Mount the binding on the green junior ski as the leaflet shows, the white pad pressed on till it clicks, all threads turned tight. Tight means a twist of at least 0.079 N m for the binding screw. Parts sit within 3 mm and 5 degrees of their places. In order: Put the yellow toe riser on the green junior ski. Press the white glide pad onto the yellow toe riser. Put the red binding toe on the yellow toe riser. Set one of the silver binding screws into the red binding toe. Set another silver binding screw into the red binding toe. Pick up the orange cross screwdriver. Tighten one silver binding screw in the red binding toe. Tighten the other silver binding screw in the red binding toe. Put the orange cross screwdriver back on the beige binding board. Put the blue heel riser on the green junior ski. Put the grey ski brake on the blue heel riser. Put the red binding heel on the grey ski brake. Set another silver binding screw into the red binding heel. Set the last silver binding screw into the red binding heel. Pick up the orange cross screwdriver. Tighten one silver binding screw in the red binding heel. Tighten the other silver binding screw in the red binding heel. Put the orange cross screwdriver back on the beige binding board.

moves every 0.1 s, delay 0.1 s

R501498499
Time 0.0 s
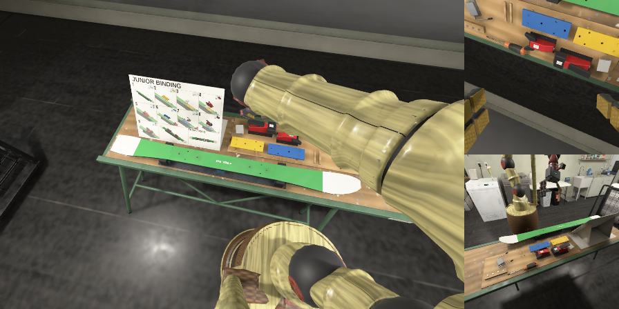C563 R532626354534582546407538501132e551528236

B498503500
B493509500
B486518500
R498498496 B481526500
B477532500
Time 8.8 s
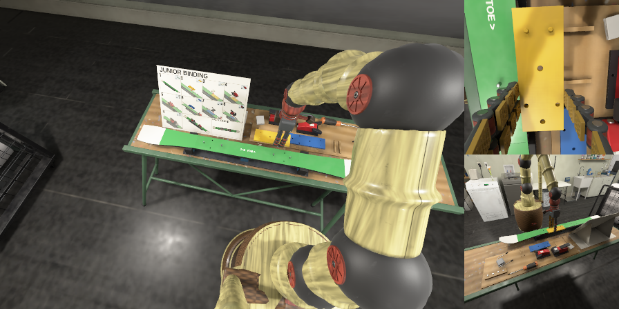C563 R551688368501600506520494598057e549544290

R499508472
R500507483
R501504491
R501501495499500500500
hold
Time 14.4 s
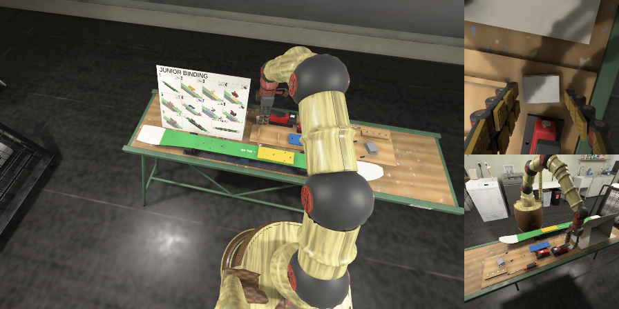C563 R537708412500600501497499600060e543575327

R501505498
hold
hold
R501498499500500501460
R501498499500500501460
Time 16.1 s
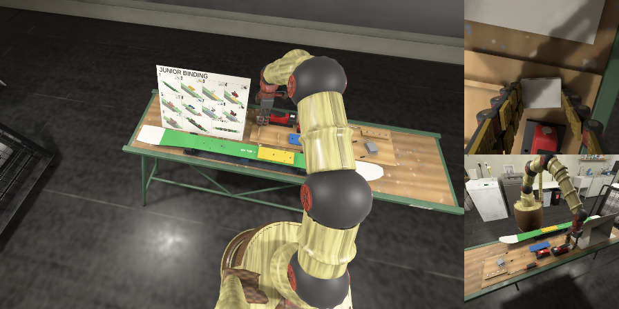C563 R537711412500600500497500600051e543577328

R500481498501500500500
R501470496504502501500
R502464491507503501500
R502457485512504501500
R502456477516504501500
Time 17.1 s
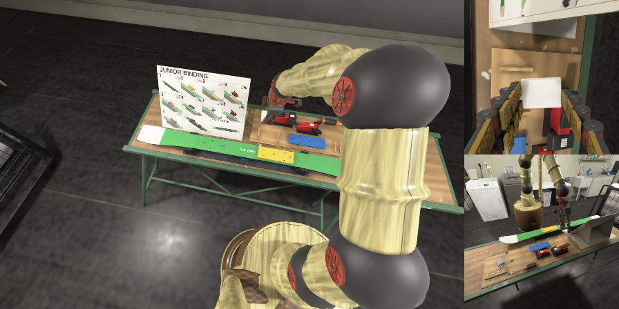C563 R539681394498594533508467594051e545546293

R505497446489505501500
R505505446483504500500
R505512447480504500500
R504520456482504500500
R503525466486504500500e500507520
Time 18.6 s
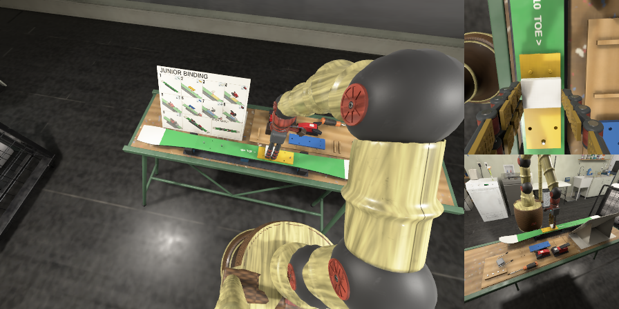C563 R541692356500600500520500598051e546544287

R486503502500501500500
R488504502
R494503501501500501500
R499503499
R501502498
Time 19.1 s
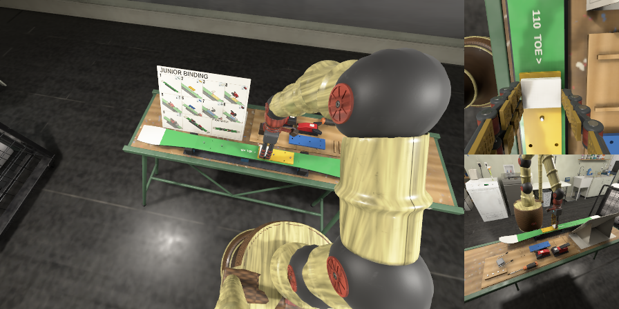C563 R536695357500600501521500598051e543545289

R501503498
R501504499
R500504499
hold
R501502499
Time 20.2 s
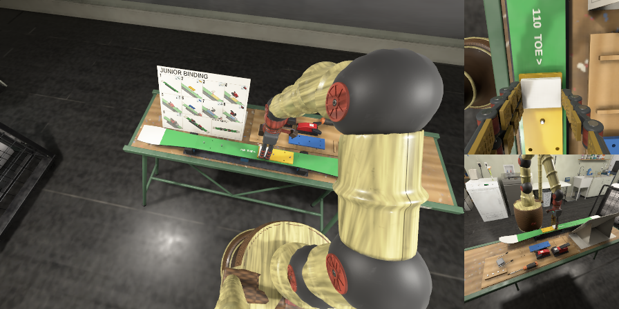C563 R535697358499600501521499598051e543546292

hold
R501510499
R501506499
R501502499
R501498499
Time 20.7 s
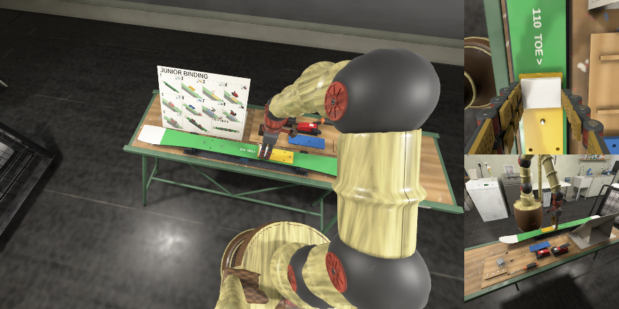C563 R535697359499600501521500598051e543547293

R501496498
R501495498
hold
hold
hold
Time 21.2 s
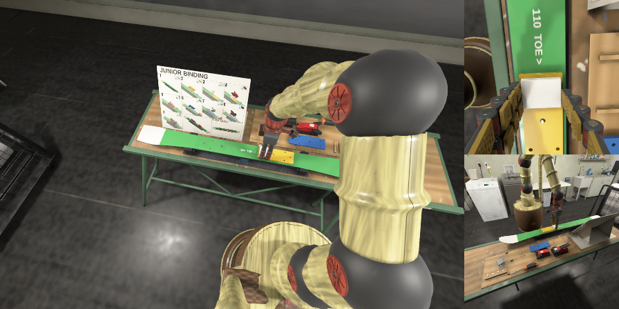C563 R536696357499600501521499598051e543546290

hold
R501500499
R501502499500500500515
hold
hold
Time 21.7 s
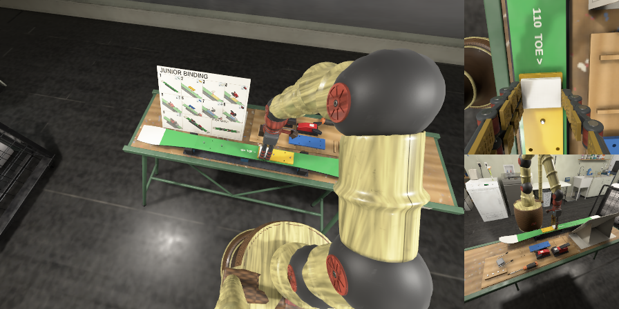C563 R536697357499600501521500598051e543546291

hold
hold
hold
hold
hold
R500490499
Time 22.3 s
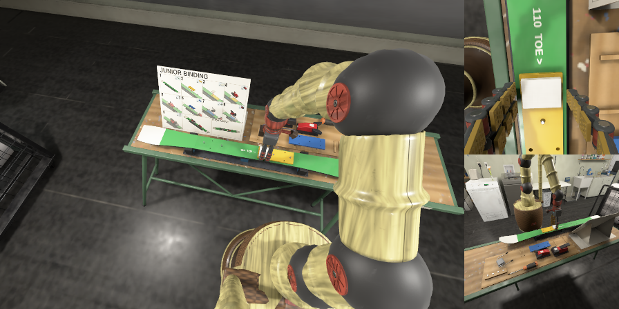C563 R536697357499600501521500598066e543546291

R503482501
R514478510504500497500
R527480521508500495480
R535485531515500496500
R540491535521500498500
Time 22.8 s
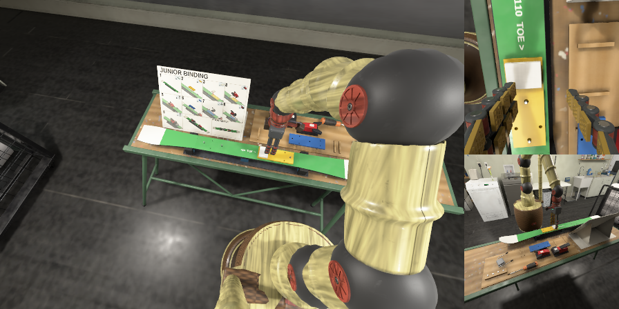C563 R541689362503600506520493598066e545543287

R541496536523500500500
R541498536520500500500
R542502535508500496500
R543505534495501492500
R541510532484503487500
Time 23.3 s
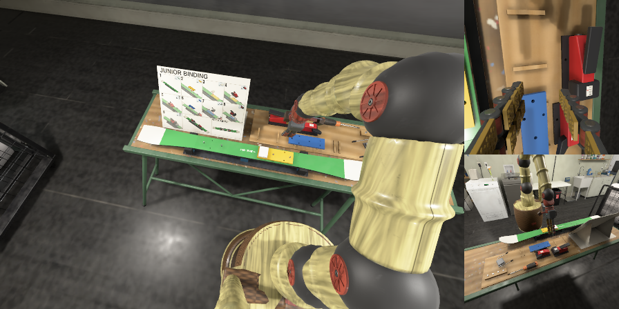C563 R562687382505593535520464591047e552545288

R539511529477504482500
R535512526477504480500
R532514523479504480500
R525514516486503485500
R517511511493502491500
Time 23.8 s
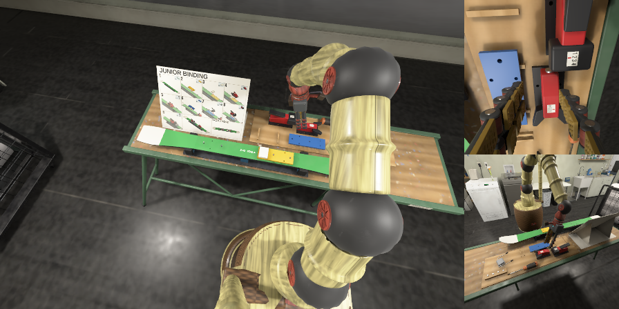C563 R581694396533594499519494598046e553562315

R510505504498500495500
hold
R501499499
hold
hold
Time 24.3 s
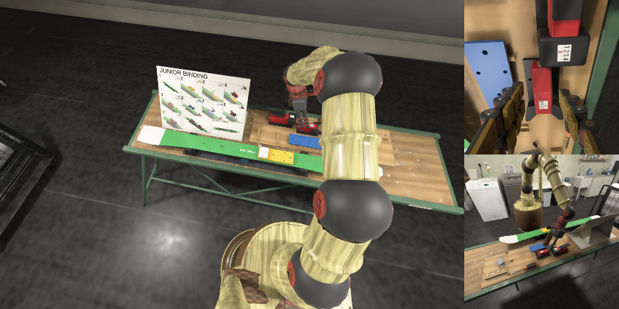C563 R586698399541591492520499598046e553569322

hold
hold
hold
hold
R503505499
R506511499
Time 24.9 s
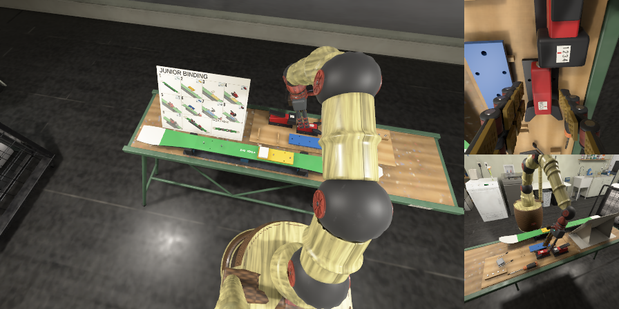C563 R586698400541591493520499598046e553570322

R509517497
R510518497
R508516496
R506509498
R503503498
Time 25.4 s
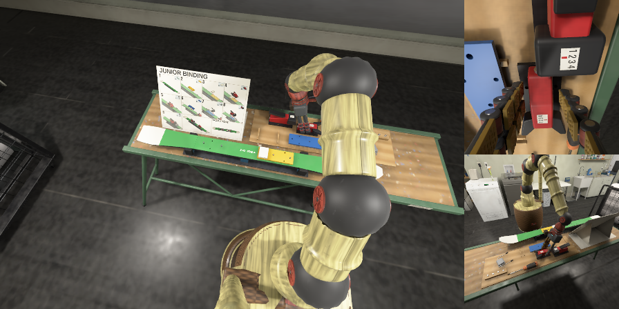C563 R590707399541591492520499598046e555574324

hold
hold
R501499499500500500460
R501499499500500500460
R501499499500500500460
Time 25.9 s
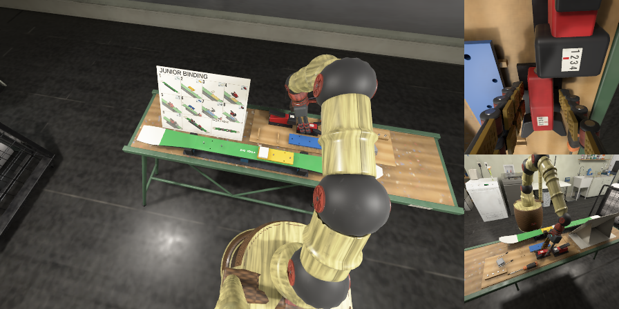C563 R590708399541591492520499598046e555575325

hold
R501498499500500500460
hold
hold
hold
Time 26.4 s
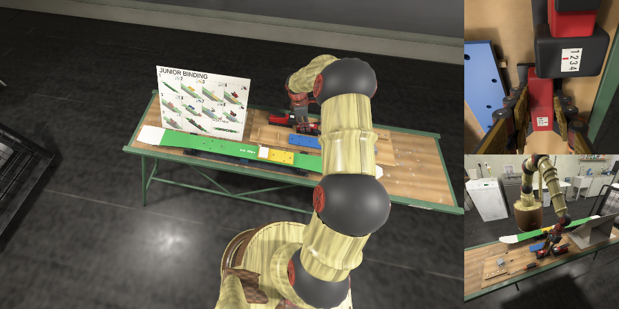C563 R590708399541591492520499598029e555575325

hold
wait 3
R500497498
hold
hold
hold
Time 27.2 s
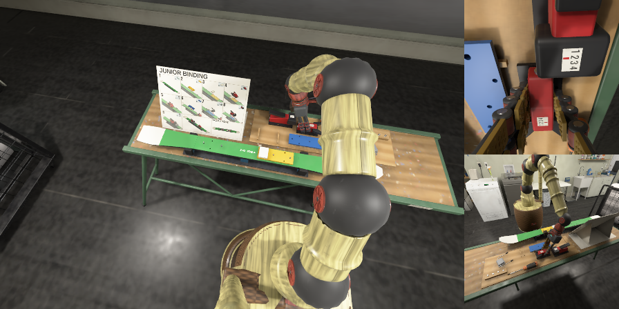C563 R590708399541591492520499598028e555575325

R501491499
R500483499502503501500
R499477497507512503500
R497475495513521506500
R495474493518528509500
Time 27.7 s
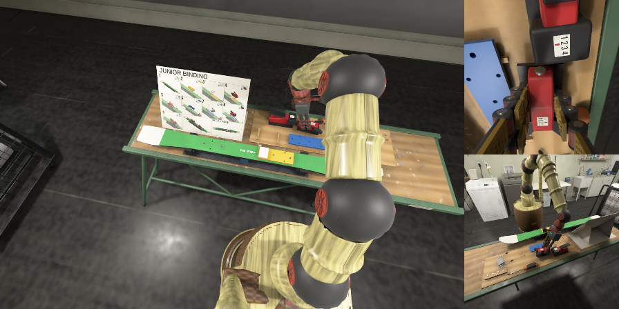C563 R590702398538592494531493595028e556571322

R492473490522532512500
R489474487523533514500
R488474486523534515500
R486477484521535516500
R484480481519536517500
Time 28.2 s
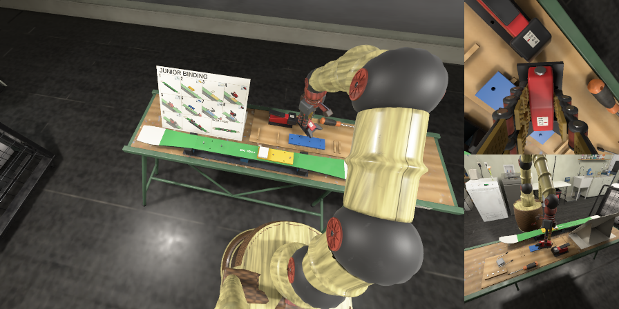C563 R584689393518597518581476553028e558555304

R482483479517537517500
R481484477513538517500
R479487475508539517500
R478489474504540517500
R478492473499540518500
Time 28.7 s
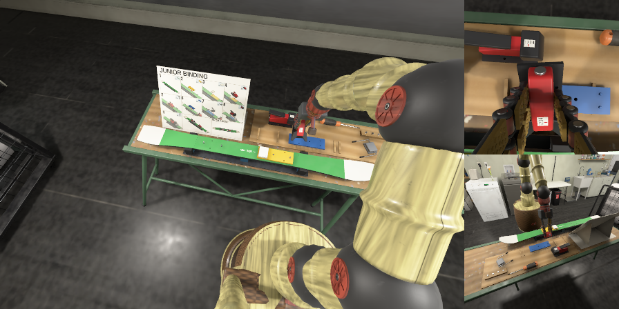C563 R574681382507594534598499482028e556545285

R479493473496539519500
R479496474492538520500
R479498474489537522500
R479499475487536523500
R479500475485535523500
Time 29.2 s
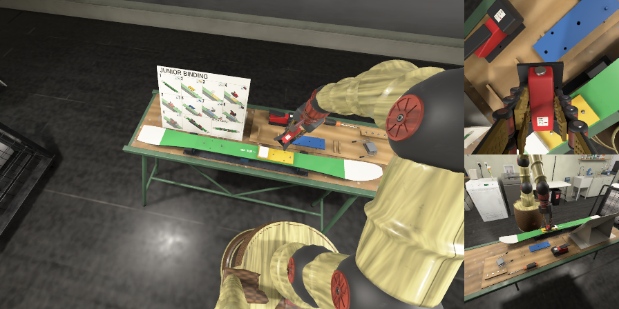C563 R563679368492597522557522421028e554541278

R480503475484534523500
R481505476485533522500
R483507479486530518500
R486507483488526514500
R491506488492518510500
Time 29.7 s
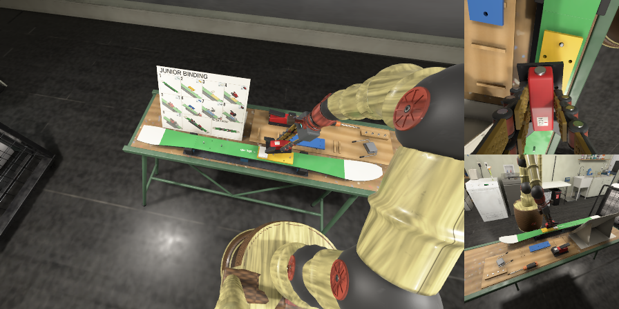C563 R552683357465593509495508400028e558542280

R495505492495511506500
R498502496497506503500
R500500498
hold
hold
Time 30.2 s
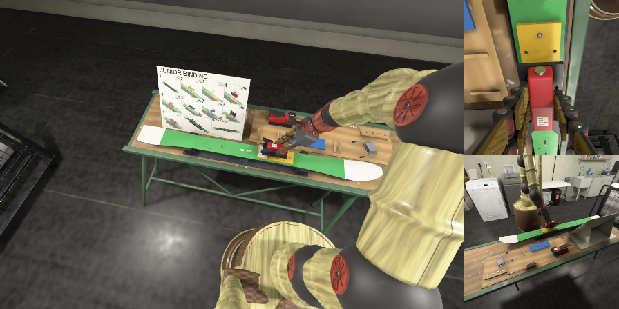C563 R550685354459591508480500402028e560543282

R508499497
R516500495501500501500
R521502494
R521504494
R514507496
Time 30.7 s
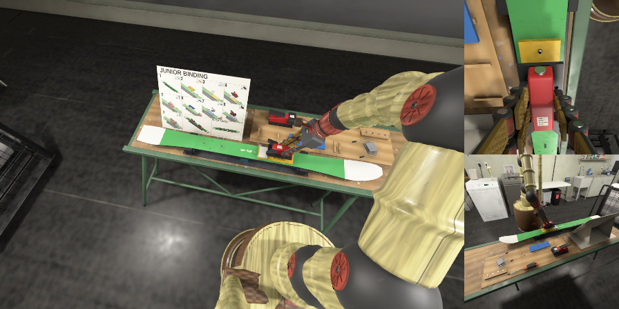C563 R557686353459591509480501402028e562544282

R506509497
R501509498
R500507499
R500504499
R500503499
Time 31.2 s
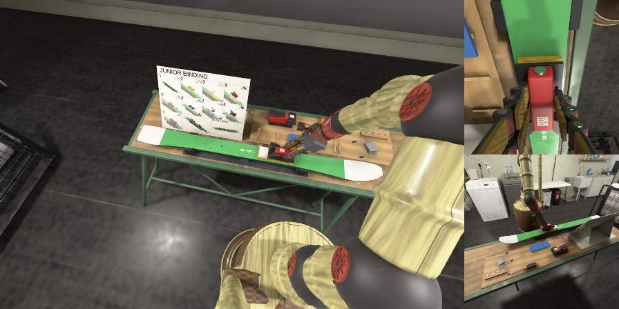C563 R559691352459591509480500402028e565546285

R501503499
R501504499
hold
hold
R501499498500500500515
hold
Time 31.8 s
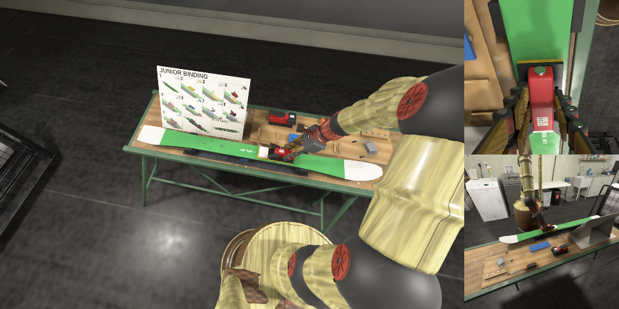C563 R559694352459591509480500402028e566547287

hold
hold
R500498499
hold
hold
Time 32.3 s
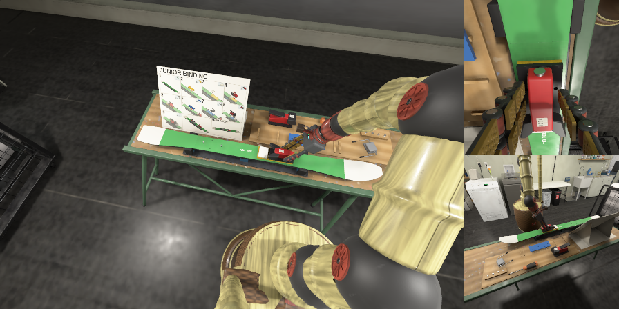C563 R559694352459591509480500402044e565548287

hold
hold
hold
R500499499
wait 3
R503491498
R508482498
R514473498501500499500
R520468500501500497500
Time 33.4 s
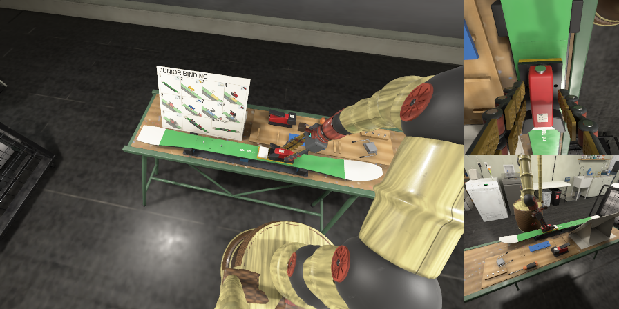C563 R561690352459591509480500402044e565546284

R531471507505499488500
R542478514510500478474
R549485517514501471500
R552488519516501468500
R552492521513499472500
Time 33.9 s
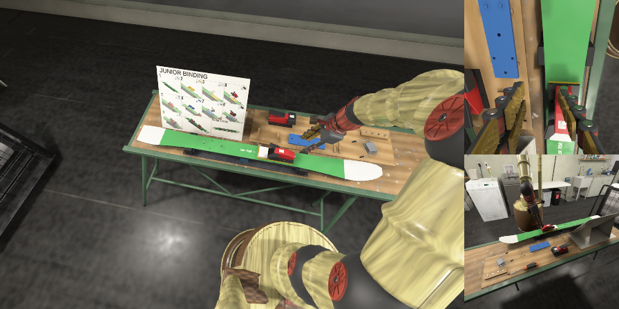C563 R579678357485596522482519404044e561538272

R551494522509498479500
R552499521505498486500
R553501520502498491500
R553503518500497494500
R552504518500497494500
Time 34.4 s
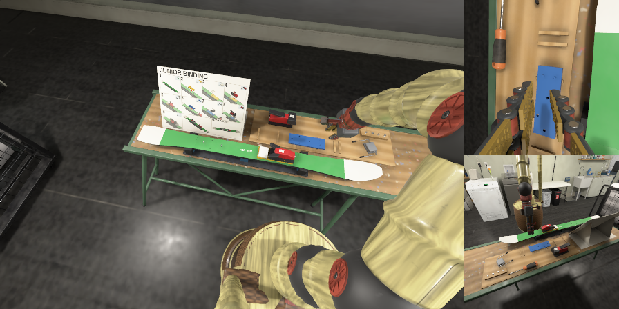C563 R606676368516592535494537407018e564540275

R551507518500497494500
R550510518500497494500
R550512518500497495500
R549514517499497496500
R548517517496497499500
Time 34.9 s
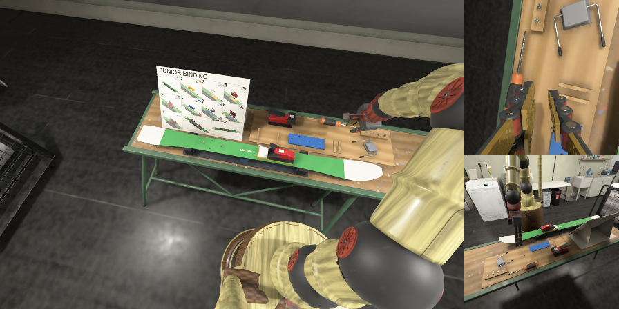C563 R633681378521591536503536407018e577548287

R546520517492496503500
R542522515487496508500e540544537
R537522513483496511500
R533523511482497511500
R531523511485497509500
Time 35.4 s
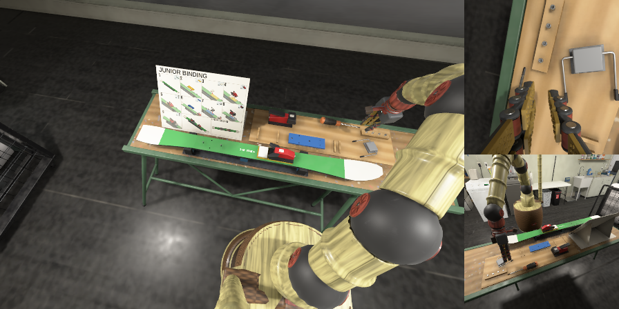C563 R656691387509598518507517402018e596566304

R523521507489497505500
R514514503494498501500
R506506501
R502501500
hold
